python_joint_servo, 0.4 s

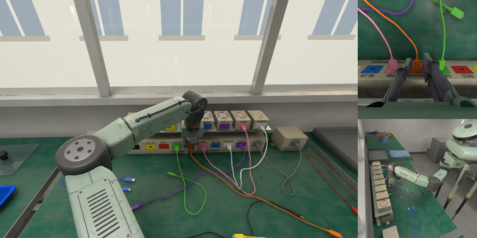R joints -58 98 87 94 -91 -87 -53, 791 108 64, 15 4 -99, -28 96 0, 26. Torso joints 596. Base. Camera 243 22 567, 82 21 -54, 25 -97 0
arm.servo_j([-1.015, 1.711, 1.517, 1.649, -1.588, -1.514, -0.923])
arm.gripper.move(0.026)
torso.move(0.596)
base.move(0.000, 0.000, 0.000)

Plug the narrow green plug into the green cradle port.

arm.servo_j([-1.098, 1.770, 1.478, 1.759, -1.651, -1.561, -1.160])
arm.gripper.move(0.040)
